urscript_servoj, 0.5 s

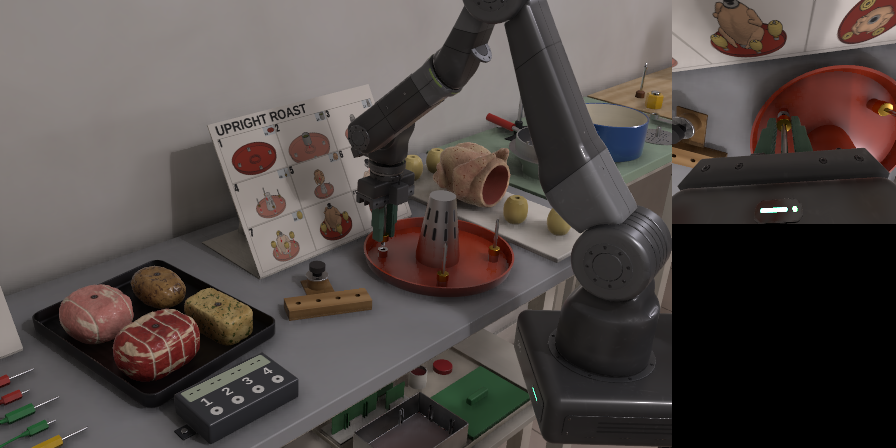R joints 36 40 93 0 47 -168, 399 -329 57, 0 0 -100, -74 -67 0, 21. Torso joints 502. Camera 485 1054 763, 0 -89 -45, -100 -2 2
servoj([0.6316, 0.6999, 1.6256, -0.0019, 0.8179, -2.9371])
rq_move(207)
set_torso([0.502])

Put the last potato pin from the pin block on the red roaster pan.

servoj([0.6311, 0.7127, 1.6295, 0.0005, 0.8033, -2.9373])
rq_move(221)
